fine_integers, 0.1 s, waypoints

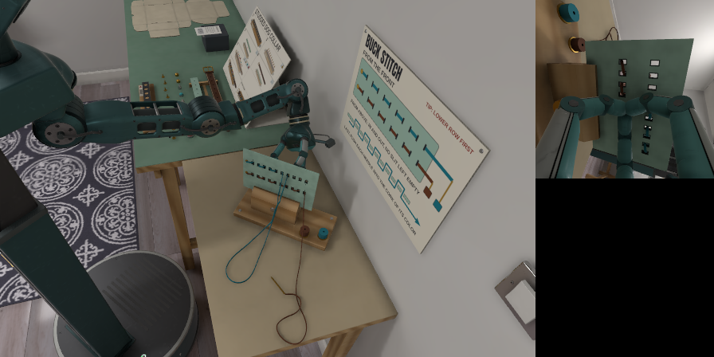R 416 -426 155, -88 -37 -30, -44 38 81, 1, tips 0 -6 137, 8 4 136, -11 6 136. Base. Camera -194 -753 889, 56 37 -74, 59 -81 4
41598,-42585,15506,12366,-14420,-4256,99,0,-550,13743,754,435,13607,-1054,608,13577,0,0,0

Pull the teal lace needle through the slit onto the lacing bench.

42765,-41549,14399,12978,-15195,-3998,93,0,649,12747,-648,-366,12410,355,-197,12478,-4,3,0
